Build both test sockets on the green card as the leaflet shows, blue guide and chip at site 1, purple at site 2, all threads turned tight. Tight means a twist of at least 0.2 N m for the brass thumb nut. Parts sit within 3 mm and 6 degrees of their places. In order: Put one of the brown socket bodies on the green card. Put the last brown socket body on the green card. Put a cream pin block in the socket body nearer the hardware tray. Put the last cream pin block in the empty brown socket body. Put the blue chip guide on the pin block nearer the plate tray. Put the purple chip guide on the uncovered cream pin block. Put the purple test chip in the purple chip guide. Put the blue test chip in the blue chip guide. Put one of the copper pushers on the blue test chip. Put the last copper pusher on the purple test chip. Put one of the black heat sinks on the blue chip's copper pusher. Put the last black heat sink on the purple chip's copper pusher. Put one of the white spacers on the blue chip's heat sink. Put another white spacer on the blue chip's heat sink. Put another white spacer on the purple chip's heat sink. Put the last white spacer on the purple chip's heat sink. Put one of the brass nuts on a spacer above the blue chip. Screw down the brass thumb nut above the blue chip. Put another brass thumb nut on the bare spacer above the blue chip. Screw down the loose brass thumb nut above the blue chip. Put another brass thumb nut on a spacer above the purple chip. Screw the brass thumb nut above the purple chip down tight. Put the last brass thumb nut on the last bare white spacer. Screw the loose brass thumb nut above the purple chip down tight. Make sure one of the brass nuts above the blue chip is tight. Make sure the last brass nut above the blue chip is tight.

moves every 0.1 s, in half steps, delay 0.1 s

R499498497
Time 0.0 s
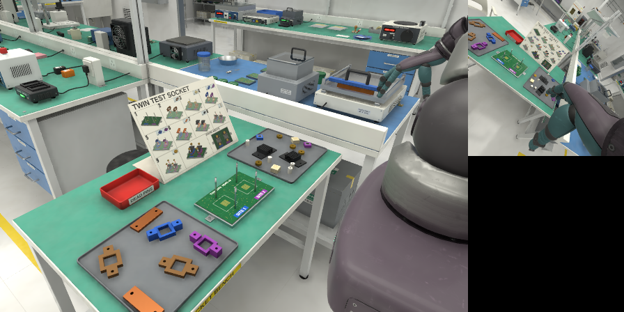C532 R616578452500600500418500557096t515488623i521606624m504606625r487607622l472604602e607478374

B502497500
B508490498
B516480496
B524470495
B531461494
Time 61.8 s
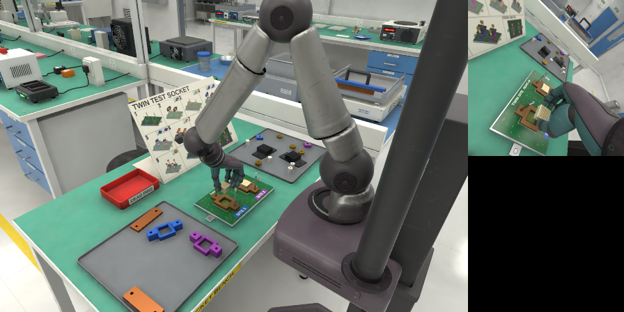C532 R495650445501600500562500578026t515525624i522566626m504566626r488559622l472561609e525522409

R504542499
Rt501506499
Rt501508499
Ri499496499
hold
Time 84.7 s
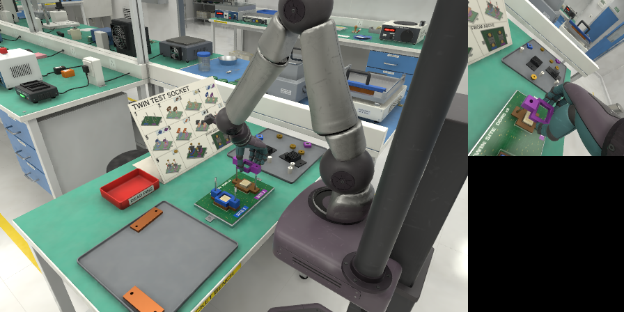C532 R513643466499600502562499578042t514519624i521576625m504576626r487569621l472572609e534518409

R503510499
R502510501
R502512501
R503510499
R504508499
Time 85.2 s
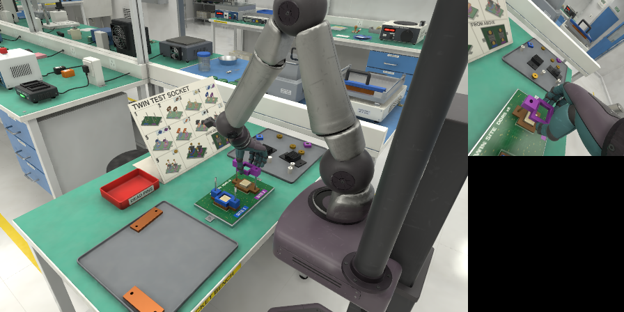C532 R513646466499600502562499578042t514519624i521576625m504576626r487569621l472572609e531519410

hold
R502502501
hold
R500500500
R501500498
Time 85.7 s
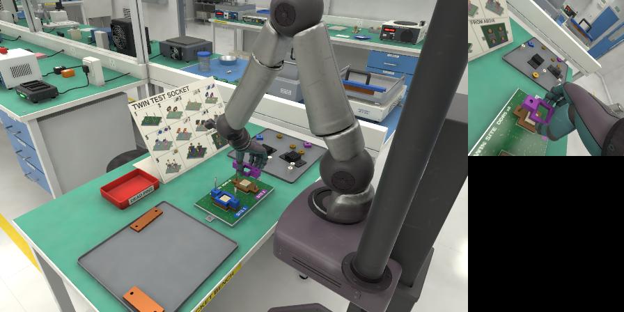C532 R513647466499600502562499578042t514519624i521576625m504576626r487569621l472572609e530519411

hold
R503500499
hold
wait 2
R503510499
R503522499
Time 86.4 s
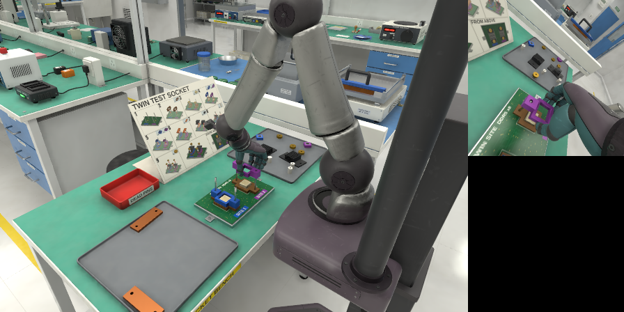C532 R513647466499600502562499578042t514519624i521576625m504576626r487569621l472572609e530520411

R503538499497500501500
R502546501
R504548501
R504546501498500499500
R502538501
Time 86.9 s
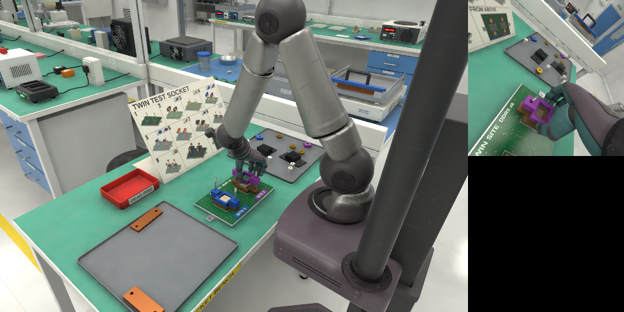C532 R513655466499600500562500578042t514519624i521576625m504576626r487569621l472572609e523523413

R503530499
R503518499
hold
hold
hold
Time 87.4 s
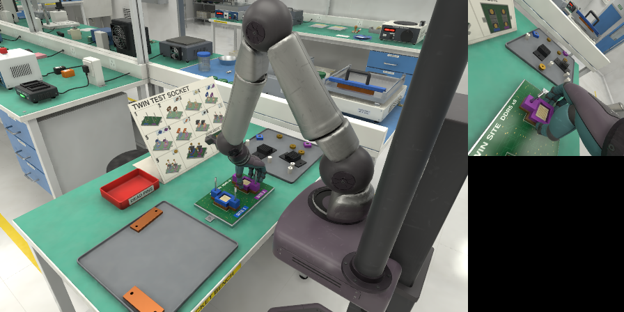C532 R513660466499600500562501578042t515519624i521576625m504576626r488569621l472572609e518527415

Ri499485497m501490497r501500500
Rt501519496i499489498m500492498
Rt500506499i500496499m500497499r500500501
R502498501t500499500i500501500m500501500r500501500l500501500
R502496501t500497500i500503500m500503500r500503500l500504500
R502492501t500496500i500505500m500505500r500505500l500506500
R502470501t500493500i500507500m500507500r500510500l500511500
R503444499t500495500i500504500m500504500r500512500
R503414499t501498500i500501500m500501500r500509500
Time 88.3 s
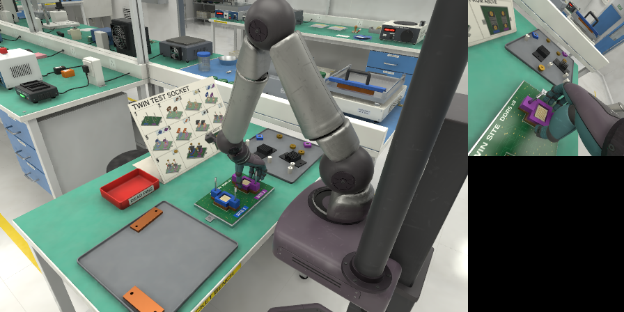C532 R513658466499600500562500578056t514512624i521583625m504583626r488577622l472581609e519526415

R504394501r500504500
R514388514498494499500
R528396529498488499500
R551430554498482499500
R571468574499478497500
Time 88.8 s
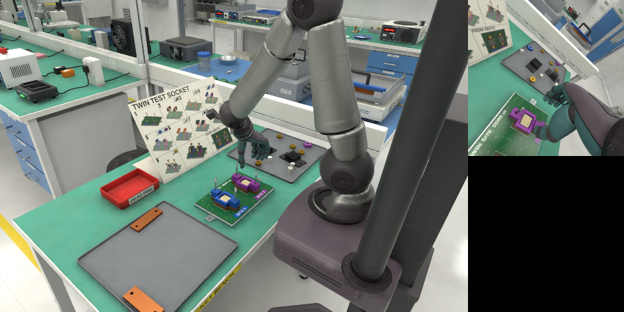C532 R515638469499600499559501581057t515511624i521582625m504583626r488583622l472584609e538516408

R584500587499476497500
R588514593499476496500
R588522593499476497500e499510546
R588526593499476497500
R586530592501476498500
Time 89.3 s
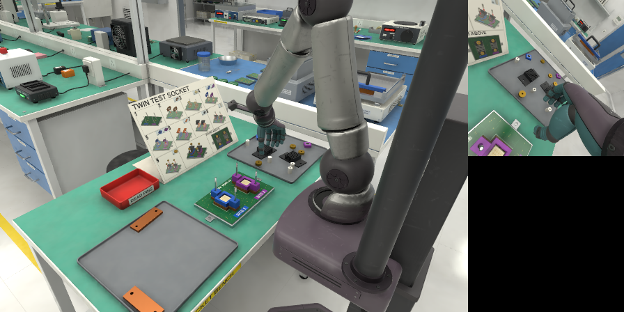C532 R532638487502600498545501589056t515511624i521582625m504583626r488583622l472584609e543515412

R586532592501476496500
R586532592501476496500
R587532590501476498500
R586532592501476498500
R587532590501476498500
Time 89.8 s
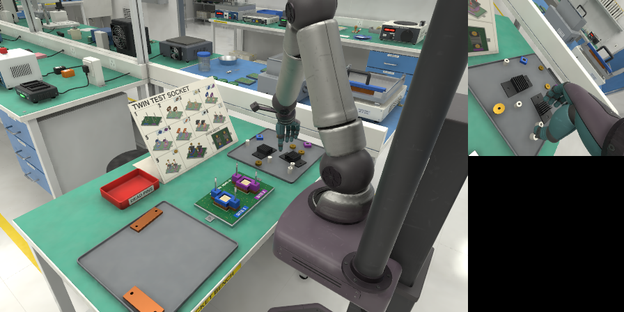C532 R549644506504600498529501596056t515511624i521582625m504583626r488583622l472584609e540520426

R586532592501476496500
R586530592501476496500
R586528592501476496500
R586528592501476498500
R584528587501478498500
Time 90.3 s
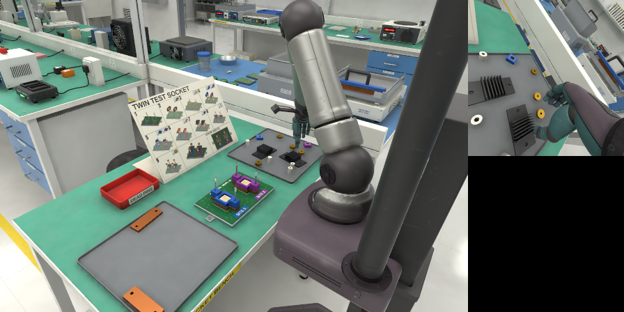C532 R567651525507600499512500599056t515511624i521582625m504583626r488583622l472584609e540530444

R576526580501478498500
R561522566501482498500
R548516551501486498500
R531508532
hold
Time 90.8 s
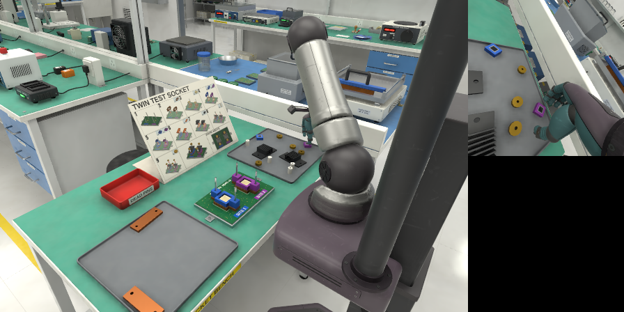C532 R581656540508600499498501600056t515511624i521582625m504583626r488583622l472584609e548542460

hold
R501498498
hold
hold
hold
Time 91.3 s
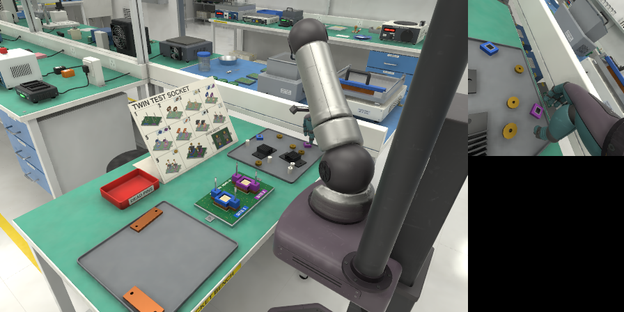C532 R582657541509600500498501600056t515511624i521582625m504583626r488583622l472584609e548542460

hold
hold
R499498496
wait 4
Rt500506500i500495500m500495500r500495500l501494500
hold
Ri500495500m500495500r500495500
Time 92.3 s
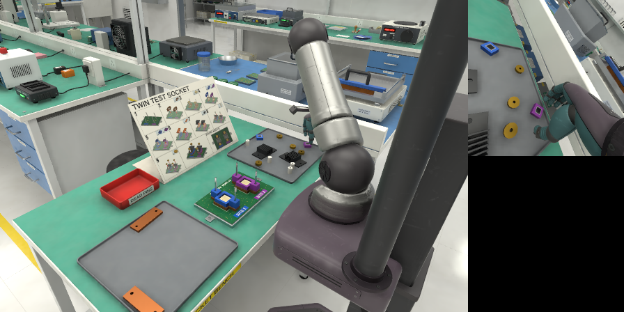C532 R581657540509600500498500600051t515514624i521580625m504580626r488580622l473581609e548542460

Rt500503500i500498500m500499500r500497500l500499500
Rt500510499i500495499m500497499
Rt500502500i500498500m500498500
R501506498t500507499i500495499m500496499
R501524498t500496500i500501500m500500501
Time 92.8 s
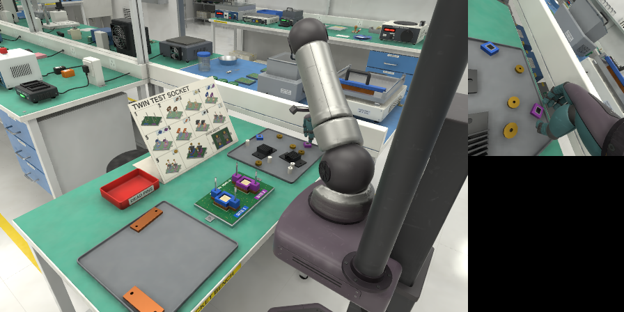C532 R581657540509600500498500600038t515522624i521574625m504576625r488577622l473578609e548542460

R501536498i500502500m500501500
R501536498t500495501
R500526494
R502512484
R502506471
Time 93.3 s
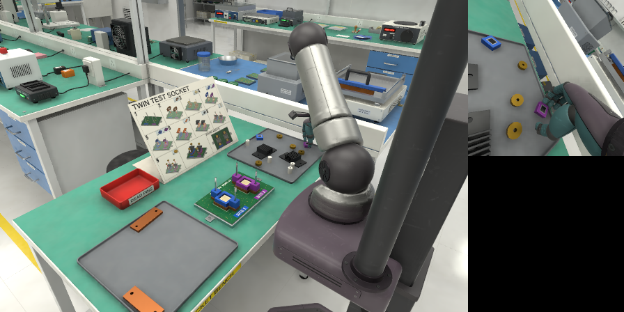C532 R581662540508600500498501600043t515518624i521576625m504576625r488576622l473578609e549545463

R501502460
R501502456
R500502458
R499496468500500500500i500499501
R500488481
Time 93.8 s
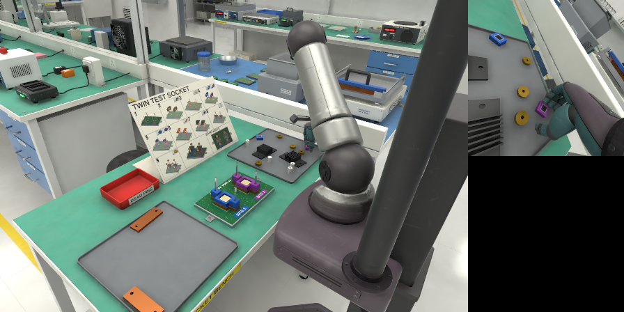C532 R582663534508600500498500600044t515518625i521576625m504576625r488576622l473578609e548544461

R501480498
R500478517
R500482523
R502490518
hold
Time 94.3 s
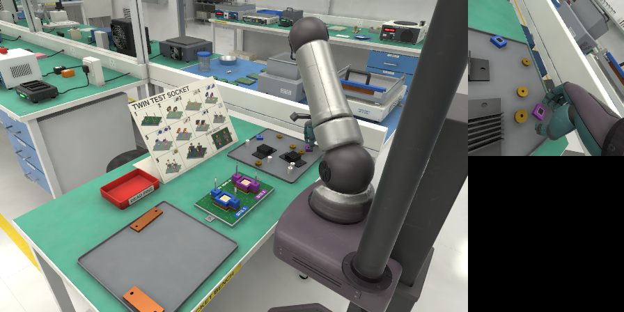C532 R582660534509600500498500600043t515518625i521576626m504576625r488576622l473578609e549541460

Ri500500499
R501498498
hold
R501500498
R499512497500508500500
R499526497500514500500
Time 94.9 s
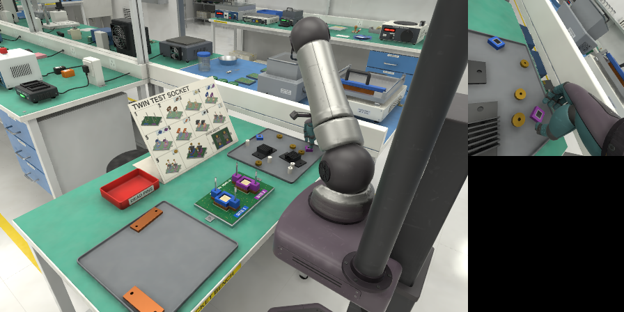C532 R582660535509600500498500600043t515518625i521575625m504576625r488576622l473578609e549541460

R499532497500514500500
R499526497
R501516498
hold
hold
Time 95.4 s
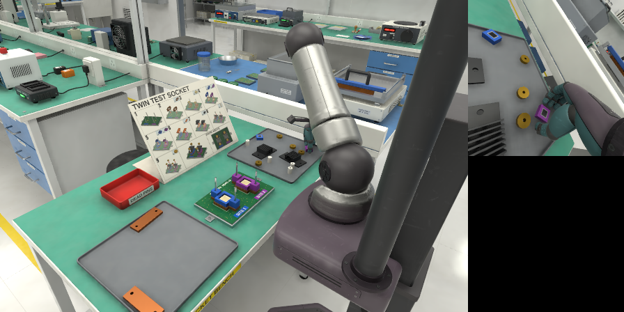C532 R581665535509600499505500600043t515518625i521575625m504576625r488576622l473578609e547545462

hold
Rt500507500i500495500m500494500r500494500l500493500
Rt500504499i500499500m500499500l500494500
Rt501515497i500494499m500496499r500495500l500495500
Rt500504500i500496500m500495500r500495500l500495500
Rm500495500r500495500l500495500
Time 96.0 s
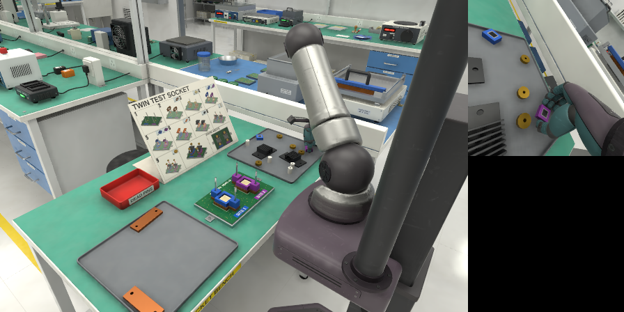C532 R581665535509600499505500600033t516524624i521572625m504573625r488571622l473573609e546545462

Rt499494501i500503500m500496500r500495500
Ri500504500m500495500l500498500
Rt501512497i500495499m500497499
Rt502526492i499485497m500495498
Rt504535487i499480495m500493497l500499500
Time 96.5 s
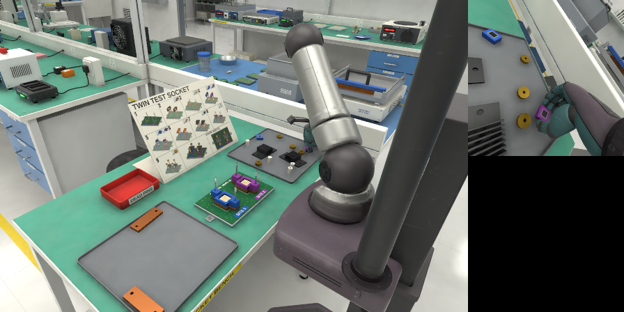C532 R581665535509600499505500600029t515525624i521572625m504566625r488565622l473567609e546545462

Rt503529488m500490496
Rt503527489m501488496r500499500l500499500
Rt502525490m501489496
Rt502523492i500483496
Rt501521493i500485496m500490496
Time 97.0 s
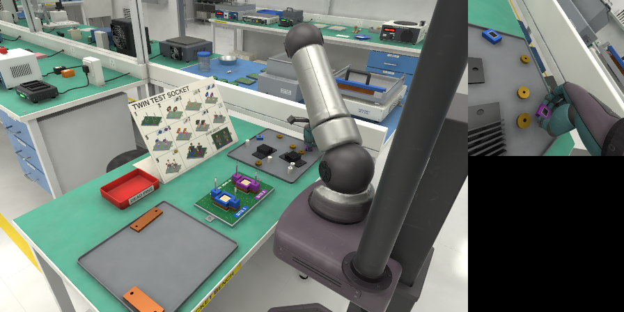C532 R581665535509600499505500600023t516531623i521569625m504568625r488564622l472566609e546545462

Rt501519494i500487497m500491497
Rt501517495i499488497m500492497
Rt501515495i499490497
Rt501515496i499491498m500493498
R501500496t501514496i500491498
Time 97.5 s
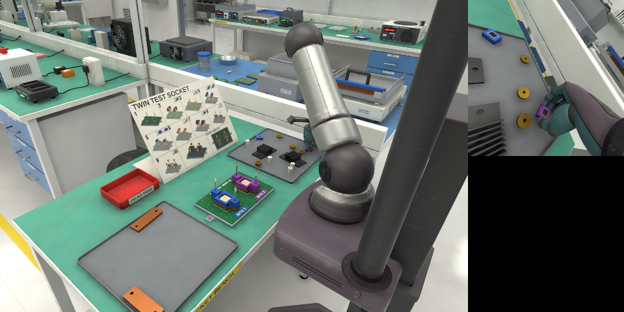C532 R581665535509600499505500600024t515529624i521569625m504567625r488564622l472566609e546545462

Rt501516495i500490498
hold
hold
Re511496500
Re532488499
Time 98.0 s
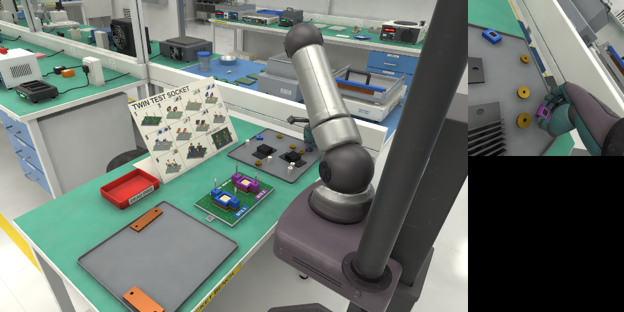C532 R581665535509600499505500600024t515529624i521568625m504567625r488564622l472566609e546545462

Re552482497
Re559480495
Re557484495
R501496498e553484493
R501478498e555474483
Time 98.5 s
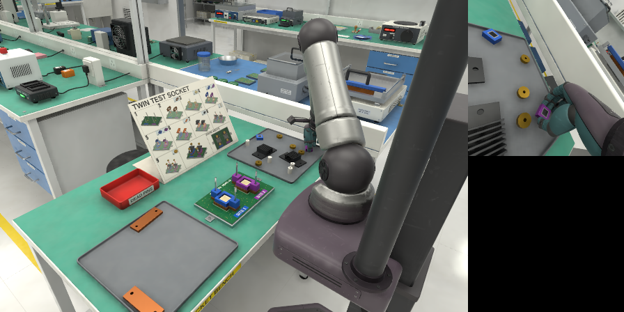C532 R581665535509600499505500600024t515529624i521568625m504567625r488564622l472566609e555542462

R499456497e560462468
R493426489500504500500
R482410479500510500500
R457416455500516500500t501515496
R433438432500518500500
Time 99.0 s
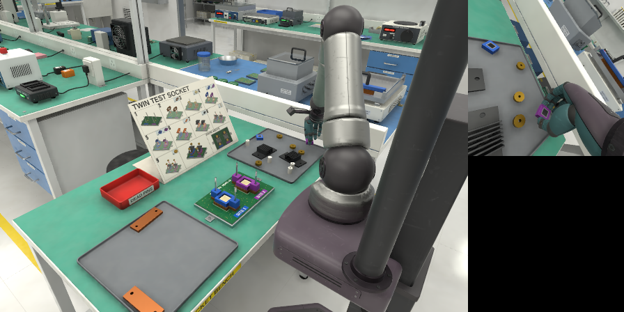C532 R580654534509600499508500600024t515529624i521568625m504567625r488564622l472566609e567534454

R414458414500520500500
R407466408500522500500e352468420
R408466406500522500500e370472412
R408468406500522500500t501515496i500491498m501494498e396474404
R408468406500522500500e423476399
